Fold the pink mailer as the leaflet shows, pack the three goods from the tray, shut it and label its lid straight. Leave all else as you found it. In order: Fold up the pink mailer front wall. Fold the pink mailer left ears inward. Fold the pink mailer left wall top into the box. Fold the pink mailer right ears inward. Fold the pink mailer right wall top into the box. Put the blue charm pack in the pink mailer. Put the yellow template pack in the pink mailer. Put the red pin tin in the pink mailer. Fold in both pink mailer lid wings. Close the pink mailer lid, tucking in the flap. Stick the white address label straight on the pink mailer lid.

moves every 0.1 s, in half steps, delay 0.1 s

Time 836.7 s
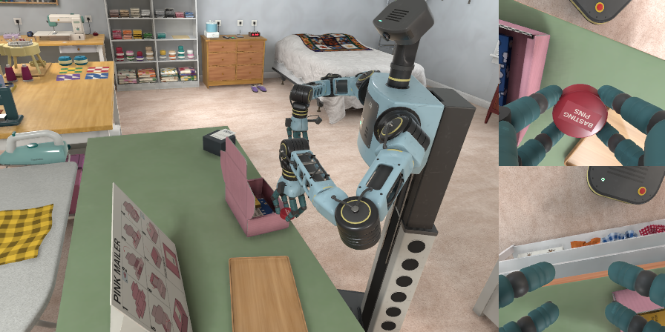C530 R553659571500600500514500401037t518473611i519527611m481526611r481474611e596614634 L536670478501600500560500420028t519521631i519476631m481477631r481520631e564625408

L415518625500534503500
L408526608501534501500
L429522573500526503500
L460514539
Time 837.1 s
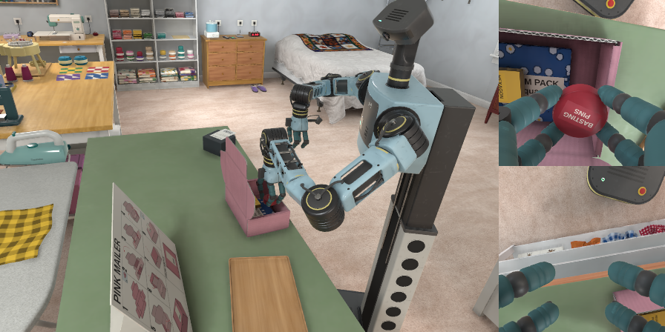C530 R554659571500600500514500401037t518473611i519527611m481526611r481474611e596614634 L523673499501600499543499410028t519521631i519476631m481477631r481520631e550630429

hold
hold
hold
hold
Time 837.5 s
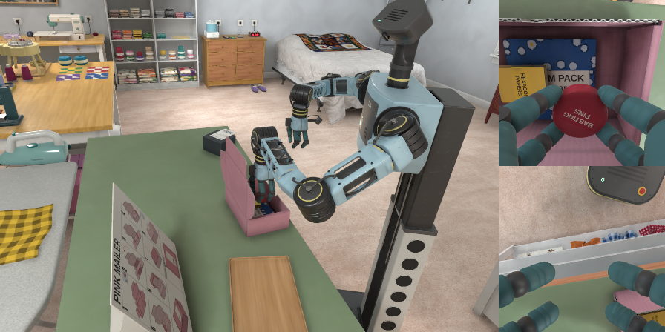C530 R554659571500600500514500401037t518473611i519527611m481526611r481474611e596614634 L517674504500600499537499407028t519521631i519476631m481477631r481520631e548630435

L503532497
L504564496
L505588497
L504590496
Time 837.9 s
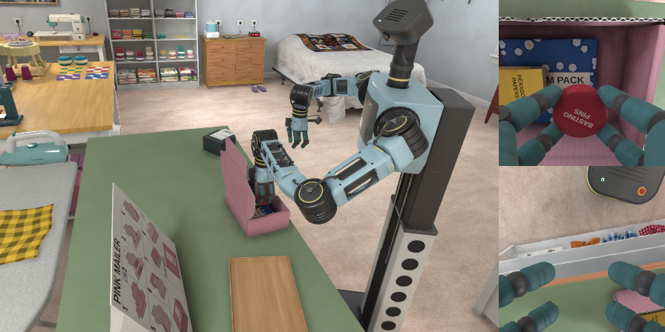C530 R554659571500600500514500401037t518473611i519527611m481526611r481474611e596614634 L517679504500600500537499407028t519521631i519476631m481477631r481520631e549631435

L504576498501500501500
L503556497
L503532497
hold
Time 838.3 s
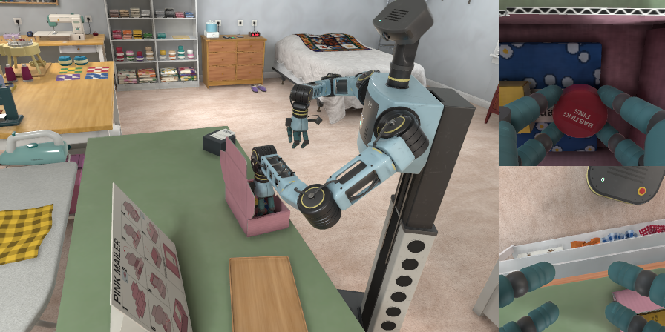C530 R554659571500600500514500401037t518473611i519527611m481526611r481474611e596614634 L518692504500600500537500407028t519521631i519476631m481477631r481520631e552636435

L501504499
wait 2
Lt500493498i500511497m500511497r500490497
Lt500498499i500504499m500504499r500496499
Lt500501500i500499500m500499500r500501500
Lt500503500i500497500m500497500r500503500
Lt500505500i500495500m500495500r500505500
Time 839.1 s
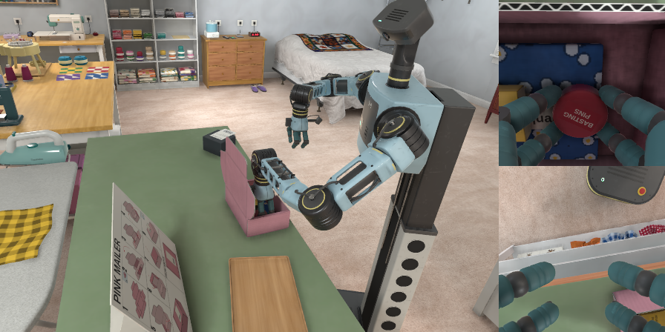C530 R554659571500600500514500401037t518473611i519527611m481526611r481474611e596614634 L518694504500600500537500407030t519522631i519475631m481476631r481521631e552636435

Lt500508500i500493500m500493500r500509500
Lt500506500i500493500m500495500r500507500
Lt500503500i500494500m500499500r500504500
L501498499i500498500
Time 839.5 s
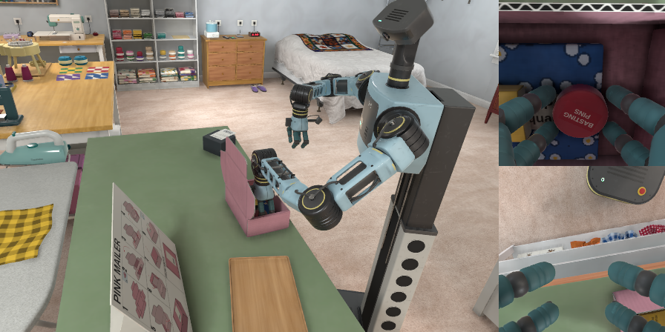C530 R554659571500600500514500401037t518473611i519527611m481526611r481474611e596614634 L518694504500600500537500407044t519529631i519469631m481470631r481528631e552636435

L501484499i500501500
L503466500i500504500
L507438501
L511416502
